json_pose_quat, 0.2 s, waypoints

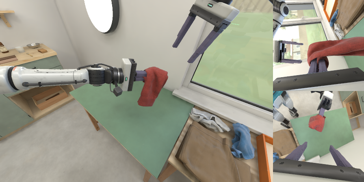R 577 -198 482, 15 29 -95, 90 36 25, 100. L 542 -94 385, 30 -93 -19, -6 18 -98, 4. Base. Head 0 41. Camera 154 0 631, 75 0 -66, 0 -100 0
{"right": {"position": [0.577, -0.198, 0.482], "rotation": [0.017, -0.541, -0.825, -0.163], "gripper": 0.100}, "left": {"position": [0.542, -0.094, 0.385], "rotation": [0.099, -0.120, 0.761, -0.630], "gripper": 0.004}, "base": [0.000, 0.000, 0.000], "head": [0.001, 0.720]}

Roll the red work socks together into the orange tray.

{"left": {"position": [0.546, -0.092, 0.386], "rotation": [0.087, -0.149, 0.752, -0.637], "gripper": 0.000}}
